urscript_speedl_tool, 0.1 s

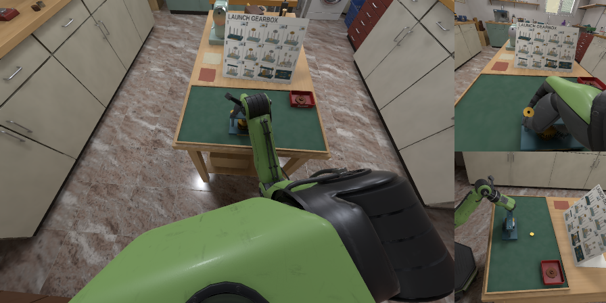R 28 513 452, -43 89 14, 39 4 92, 8, tips 15 30 124, 15 63 125, 7 43 65, -10 41 57. Base. Camera 639, 0 89 45, 100 0 0

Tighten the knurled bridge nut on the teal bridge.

speedl(in_tool([0.002, 0.004, -0.003, -0.03, 0.01, 0.06]), a=5)
rq_move(255)
set_thumb([-0.010, -0.057, 0.015])
set_index([-0.004, 0.061, 0.019])
set_middle([0.000, 0.000, 0.012])
set_ring([0.000, -0.001, 0.013])
set_base([0.000, 0.000, 0.00])
